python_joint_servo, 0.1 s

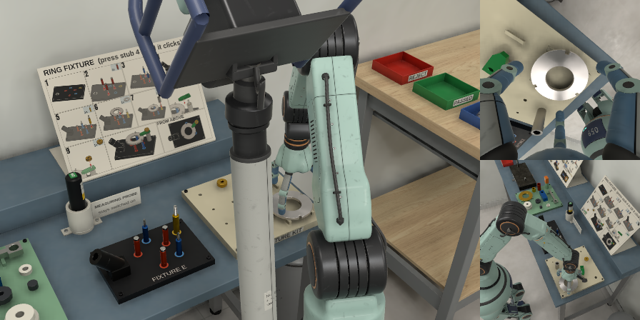R joints 27 22 114 6 36 145, 379 -200 50, 0 0 -100, -100 -6 0, 124, tips 0 -70 146, 61 35 147, -61 35 147. Torso joints 276. Base. Camera -555 562 978, 69 -45 -57, -53 -85 2
arm.servo_j([0.472, 0.393, 1.998, 0.110, 0.632, 2.522])
arm.gripper.move(0.124)
arm.move_thumb(0.000, -0.070, 0.146)
arm.move_index(0.061, 0.035, 0.147)
arm.move_middle(-0.061, 0.035, 0.147)
torso.move(0.276)
base.move(0.000, 0.000, 0.000)

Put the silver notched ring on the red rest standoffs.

arm.servo_j([0.471, 0.393, 1.999, 0.106, 0.629, 2.525])
